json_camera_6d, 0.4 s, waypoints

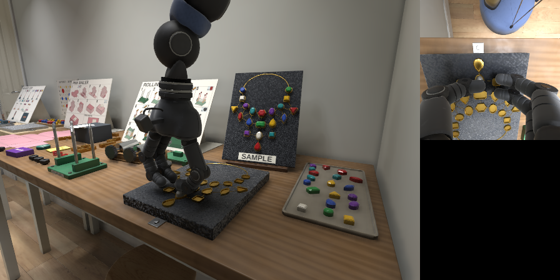R -74 94 444, -7 96 28, -80 -22 56, 16, tips 0 -20 157, 15 19 160, -15 19 160. Base. Camera 228, -1 -97 -23
{"arm": {"position": [-0.074, 0.094, 0.444], "rotation": [-0.597, 0.186, -0.781, -0.800, -0.223, 0.558], "gripper": 0.016, "thumb": [0.000, -0.020, 0.157], "index": [0.015, 0.019, 0.160], "middle": [-0.015, 0.019, 0.160]}, "base": [0.000, 0.000, 0.000]}

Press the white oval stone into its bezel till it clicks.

{"arm": {"position": [-0.074, 0.105, 0.446], "rotation": [-0.597, 0.186, -0.781, -0.799, -0.224, 0.558], "gripper": 0.018, "thumb": [0.000, -0.022, 0.161], "index": [0.015, 0.019, 0.160], "middle": [-0.015, 0.019, 0.160]}, "base": [0.000, 0.000, 0.000]}
